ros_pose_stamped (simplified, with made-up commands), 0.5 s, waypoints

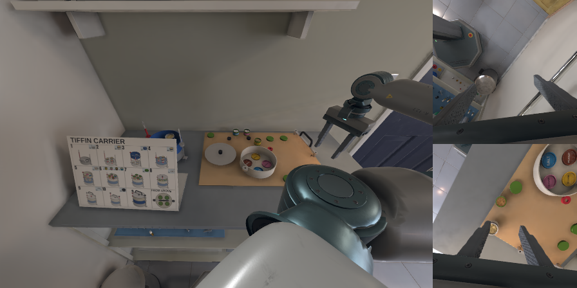R 98 -681 1055, 0 0 -100, 94 -34 0, 64. L 197 554 1194, 0 0 -100, 0 100 0, 128. Base. Head -45 41. Camera 109 -59 1463, 53 -53 -66, -70 -71 0
right_pose: {position: {x: 0.0982, y: -0.6811, z: 1.0546}, orientation: {x: 0.820, y: 0.573, z: 0.001, w: 0.001}}
right_gripper: {position: 0.0639}
left_pose: {position: {x: 0.1966, y: 0.5538, z: 1.1938}, orientation: {x: 0.000, y: 1.000, z: 0.000, w: 0.000}}
left_gripper: {position: 0.1280}
base: {forward: 0.0000, left: 0.0000, turn_left: 0.000}
head: {pan: -0.778, tilt: 0.722}

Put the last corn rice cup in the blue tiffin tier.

right_pose: {position: {x: 0.0378, y: -0.7275, z: 0.9851}, orientation: {x: 0.910, y: 0.414, z: -0.001, w: 0.001}}
left_pose: {position: {x: 0.1966, y: 0.5536, z: 1.1939}, orientation: {x: 0.000, y: 1.000, z: 0.000, w: 0.000}}
base: {forward: -0.0001, left: -0.0002, turn_left: 0.000}
